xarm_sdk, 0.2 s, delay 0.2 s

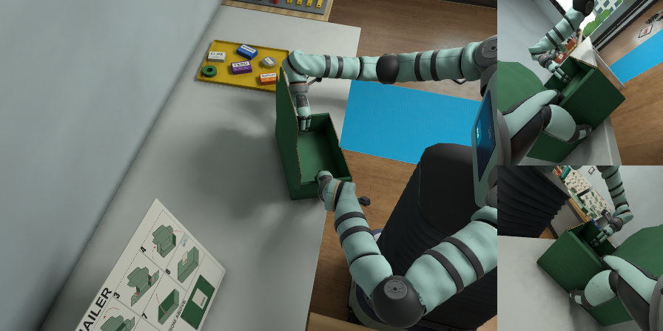R 549 -132 820, -5 13 -99, -37 92 14, 5, tips 12 31 104, 17 48 104, 4 49 104. L 450 91 823, 6 -13 -99, -41 90 -14, 4, tips 13 -30 104, 17 -46 105, 3 -47 105. Base. Camera 485 774 1812, 15 -58 -80, -96 -27 1
right.set_servo_cartesian([549.1, -132.4, 819.5, 172.2, 0.1, -157.8])
right.set_gripper_position(51)
right.move_thumb(12.1, 30.9, 103.7)
right.move_index(16.7, 47.6, 104.3)
right.move_middle(3.6, 49.0, 104.0)
left.set_servo_cartesian([450.5, 91.5, 823.4, -172.1, 0.0, -155.4])
left.set_gripper_position(42)
left.move_thumb(12.9, -29.8, 104.0)
left.move_index(16.6, -46.0, 104.7)
left.move_middle(3.4, -46.7, 104.6)
base.move(0.0, 0.0, 0.0)

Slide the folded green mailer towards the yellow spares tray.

right.set_servo_cartesian([537.1, -130.8, 829.7, 172.2, 0.0, -165.8])
right.set_gripper_position(0)
right.move_thumb(14.5, 46.9, 97.6)
right.move_index(16.6, 37.4, 100.2)
right.move_middle(3.7, 46.1, 102.8)
left.set_servo_cartesian([474.1, 100.8, 827.2, -172.1, -0.1, -163.7])
left.set_gripper_position(0)
left.move_thumb(14.8, -48.4, 96.6)
left.move_index(16.5, -34.5, 99.9)
left.move_middle(3.8, -40.5, 102.0)
base.move(0.1, 0.0, 0.0)
